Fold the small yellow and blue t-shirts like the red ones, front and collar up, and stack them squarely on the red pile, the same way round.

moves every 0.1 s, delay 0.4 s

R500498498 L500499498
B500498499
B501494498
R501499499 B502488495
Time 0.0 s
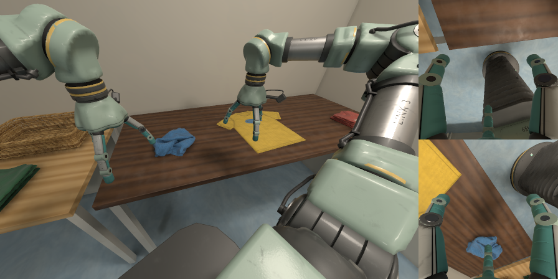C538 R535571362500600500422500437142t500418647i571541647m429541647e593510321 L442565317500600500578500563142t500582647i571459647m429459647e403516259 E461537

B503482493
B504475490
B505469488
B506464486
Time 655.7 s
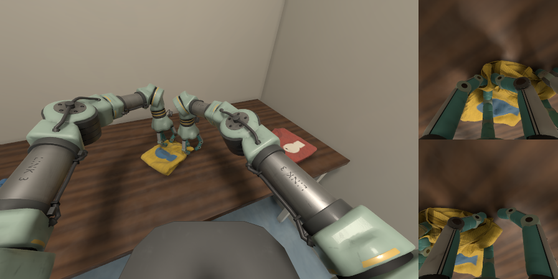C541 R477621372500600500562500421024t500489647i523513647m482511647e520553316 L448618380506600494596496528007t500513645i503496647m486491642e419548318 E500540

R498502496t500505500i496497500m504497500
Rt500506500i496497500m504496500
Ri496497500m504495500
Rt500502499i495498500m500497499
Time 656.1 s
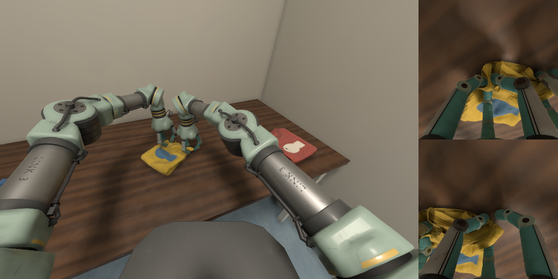C541 R476620372500600500562500421015t500494647i519511647m486509647e519554316 L448618380506600494596496528007t500513645i503496647m486491642e419548318 E500540

Ri495498500
Ri495497500
R501503495i495497499
Ri495497499
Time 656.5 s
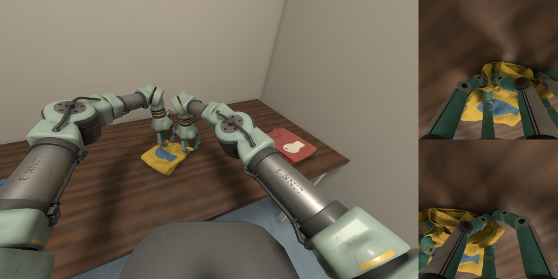C541 R476620372500600500562500421008t500497648i514508647m488510648e517554315 L448618381506600494596496528007t500513645i503496647m486491642e419548319 E500540

Ri495497499
Ri495497500m500497500
R501502495i495497500
R502498495501500501500i495497499
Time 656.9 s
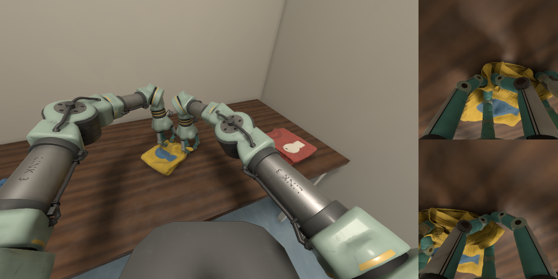C541 R476620372500600500562500421005t500497647i510506647m487510647e517554315 L448618381506600494596496528007t500513645i503496647m486491642e419548319 E500540

R502493493503499503500i494496499
R503488493504499504500i493496499
R504483493504500504500i492496498
R505482493504500504500t500515492i481490487m517490490
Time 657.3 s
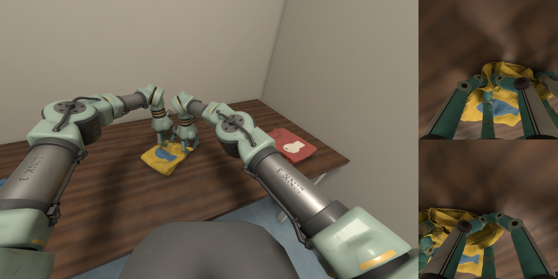C541 R476620372500600501561501421004t500496648i508504648m486509648e518554315 L448618381506600494596496528007t500513645i503496647m486491642e419548319 E500540

R504483494504500504500t500527482i468482471m530482477
R503488495503500503500t500534473i461477457m538478465
hold
hold
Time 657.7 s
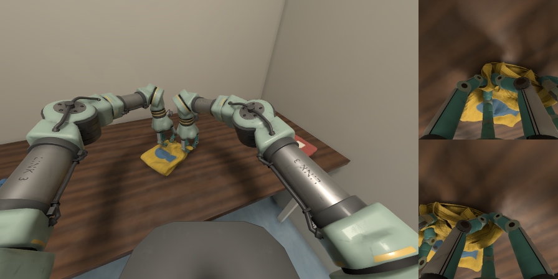C541 R476616370496600505562507422002t500496648i506504649m487508647e530547319 L448618380506600494596496528007t500513645i503496647m486491642e419548318 E500540

Rm536477466
hold
hold
hold
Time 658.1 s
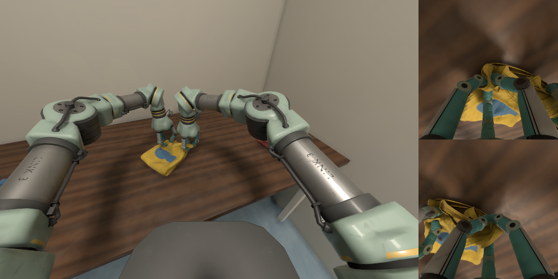C541 R477613369493599508562510422000t500498647i505505648m488508646e534544319 L448618380506600494596496528007t500513645i503496647m486491642e419548318 E500540

hold
R502498499
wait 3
R501497498499500502500 L500496498500499500500
R501495497499500503500 L500492497500498499500
R501493496498501505500 L500486496501498499500
R500490494497501506500 L499482495501498499500
R498487492496501507500 L498479493501497499500
R498486490496501508500 L497478492501497498500
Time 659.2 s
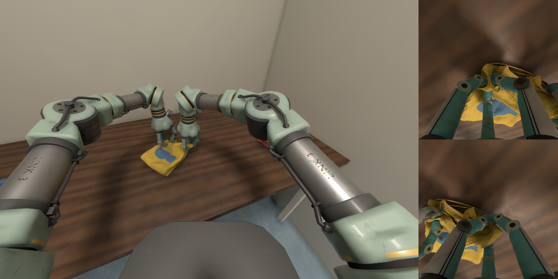C541 R477613369492599507561511422000t500498647i505505648m488508646e535544319 L448617380506600494596496528007t500513645i503496647m486491642e419547318 E500540

R498484490497502508500 L498477491500497498500
R497483489497502507500 L497477490
R497482488497502507500 L497477490499499500500
R496481487497501506500 L496479489498500500500
